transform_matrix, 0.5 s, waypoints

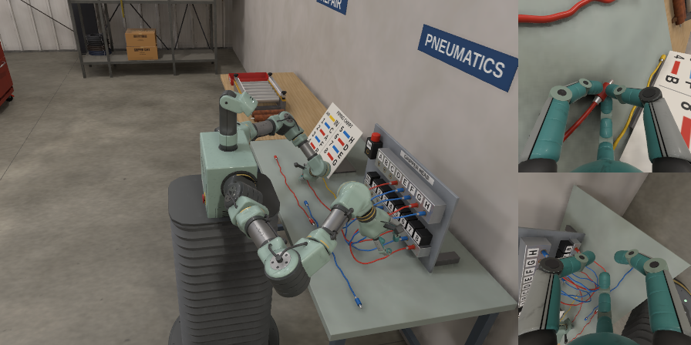R 451 -432 328, 61 0 -79, -79 0 -61, 32, tips 0 -24 146, 21 12 147, -20 12 147. L 493 451 17, -3 77 -64, -3 63 77, 9, tips 0 10 142, 13 -4 144, -14 -4 143. Base. Camera -137 -1227 1112, 19 83 -52, 98 -20 4
right matrix: 0.002 -0.790 0.613 0.451 -1.000 0.000 0.003 -0.432 -0.002 -0.613 -0.790 0.328; gripper: 0.032; thumb: 0.000 -0.024 0.146; index: 0.021 0.012 0.147; middle: -0.020 0.012 0.147
left matrix: -0.999 -0.026 -0.035 0.493 -0.043 0.635 0.772 0.451 0.002 0.772 -0.635 0.017; gripper: 0.009; thumb: 0.000 0.010 0.142; index: 0.013 -0.004 0.144; middle: -0.014 -0.004 0.143
base: 0.000 0.000 0.000

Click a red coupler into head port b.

right matrix: 0.001 -0.784 0.621 0.450 -1.000 0.000 0.002 -0.432 -0.002 -0.621 -0.784 0.328; gripper: 0.031; thumb: 0.000 -0.024 0.147
left matrix: -0.999 -0.021 -0.027 0.492 -0.034 0.635 0.771 0.452 0.001 0.772 -0.636 0.054; gripper: 0.000; thumb: 0.000 0.007 0.140; index: 0.000 0.000 0.137; middle: 0.000 -0.001 0.137
base: 0.000 -0.001 0.000
